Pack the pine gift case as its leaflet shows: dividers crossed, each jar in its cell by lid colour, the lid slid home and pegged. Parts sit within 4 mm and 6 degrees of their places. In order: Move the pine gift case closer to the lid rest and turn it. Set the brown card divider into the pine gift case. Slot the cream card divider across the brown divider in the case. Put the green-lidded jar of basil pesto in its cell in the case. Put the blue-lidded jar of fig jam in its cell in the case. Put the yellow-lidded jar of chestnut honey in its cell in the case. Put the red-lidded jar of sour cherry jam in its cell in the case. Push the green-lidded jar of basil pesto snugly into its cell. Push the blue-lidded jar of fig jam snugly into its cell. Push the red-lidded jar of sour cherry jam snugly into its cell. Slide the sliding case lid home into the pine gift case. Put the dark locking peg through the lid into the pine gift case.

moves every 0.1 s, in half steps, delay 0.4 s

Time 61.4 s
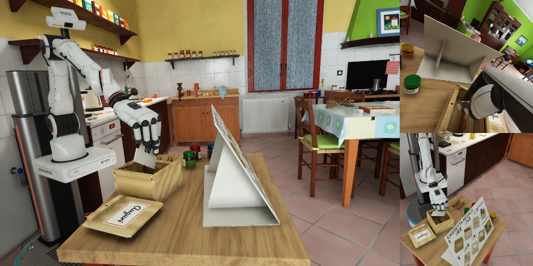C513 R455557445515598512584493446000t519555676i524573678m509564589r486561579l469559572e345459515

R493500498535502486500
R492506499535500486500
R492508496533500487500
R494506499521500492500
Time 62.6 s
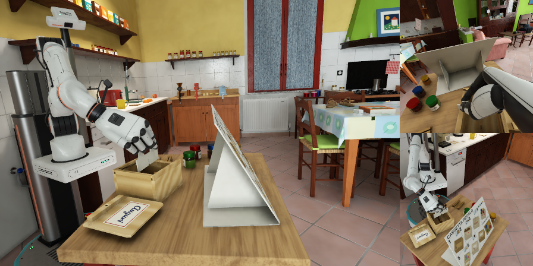C513 R454555446533576556583506444000t519555676i524573678m509564589r486561579l469559572e349464501

R500498507480500510500
R500496507472500513500
R503496510468500517500
R502496509468500517500
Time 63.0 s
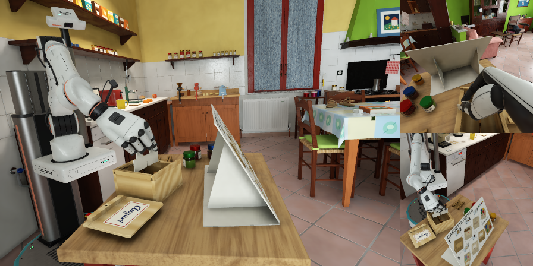C513 R454556446533581548577506437000t519555676i524572678m509564589r486561579l469559572e347461507

R502498509468498517500
R502498509466498515500
R504498509468500514500
R504498509469500516500
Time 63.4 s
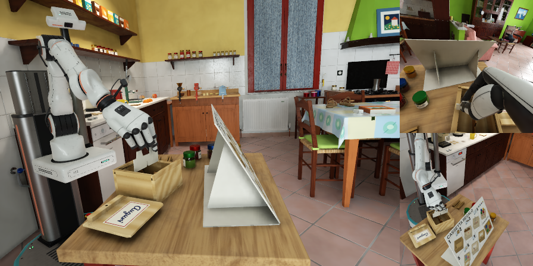C513 R454556447524592530577501436000t519555676i524572678m509564589r486561579l469559572e344459514

R504498509469500516500
R503498508472500513500
R502498506480498510500
hold
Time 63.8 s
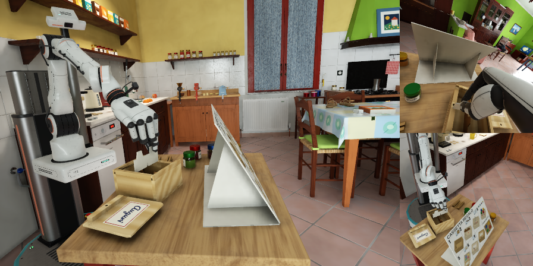C513 R454556447513599507577495437000t519555676i524573678m509564589r486561579l469559572e342457520

R497500500497500502500
hold
hold
hold
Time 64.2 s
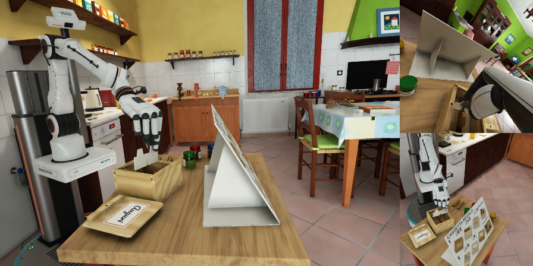C513 R455556448506600493578491438000t519555676i524573678m509564589r486561579l469559572e342457522

R497492500
R497484500
R501480494503506498500
R503482488504514495500
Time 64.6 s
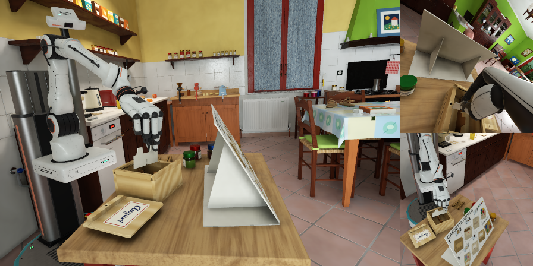C513 R454556447506600493578491438000t519555676i524573678m509564589r486561579l469559572e342457522

R504486482507520492500
R504488482510524493500
R504490479510528493500
R504490479508526494500
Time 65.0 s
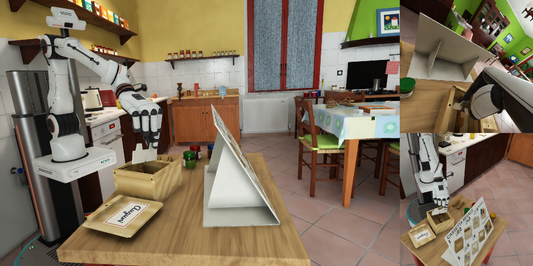C513 R455552446507600494575491434000t519555676i524573678m509564589r486561579l469559572e341457522

R503494488505514496500
hold
hold
R497498500497500500500
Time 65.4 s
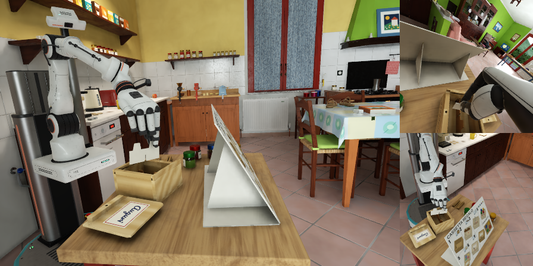C513 R456550442512599500560493421000t519555676i524573678m509564589r486561579l469559572e344457521

R497498500
hold
R498498501502500499500
R496500501510502493500
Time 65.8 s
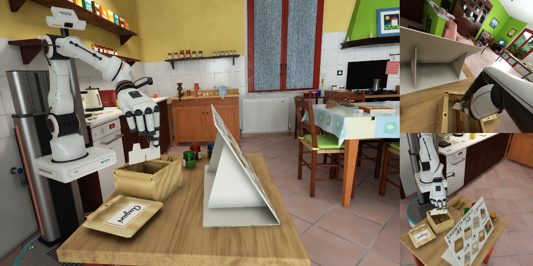C513 R457550441513599500559492420000t519555676i524573678m509564589r486561579l469559572e344458521

R494504499516502488500
R496508498513500490500
R497514500
R498520501502500499500
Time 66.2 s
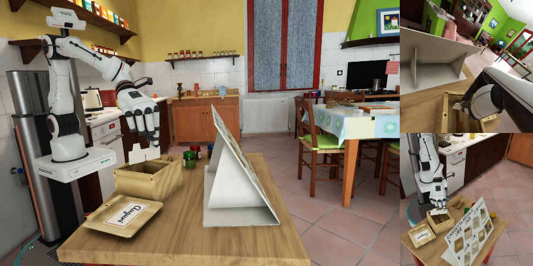C513 R457550442515599502558493419000t519555676i524573678m509564589r486561579l469559572e344457521

R498522501
R497524500500498500500
R496528501500492500500
R494526502500484500500
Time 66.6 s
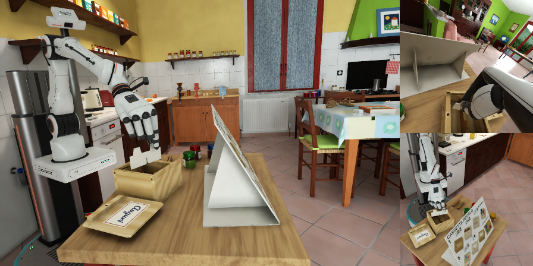C513 R457553442519598508558496419000t519555676i524573678m509564589r486561579l469559572e344458519

R491520504500476500500
R491518504502472499500
R492518503500474497500
R494510502500484497500
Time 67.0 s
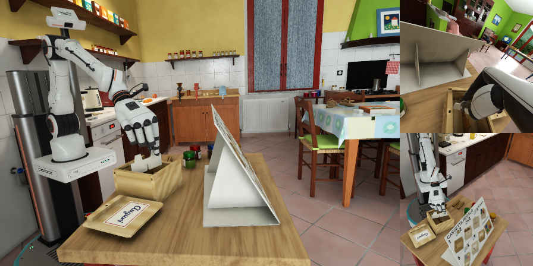C513 R456559442518598509563496422000t519555676i524573678m509564589r486561579l469559572e345458518

hold
hold
hold
hold
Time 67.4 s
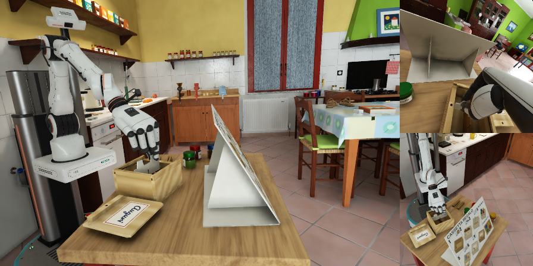C513 R455563443516598512575495435000t519555676i524573678m509564589r486561579l469559572e346459515

hold
hold
R500498503
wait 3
R499502498
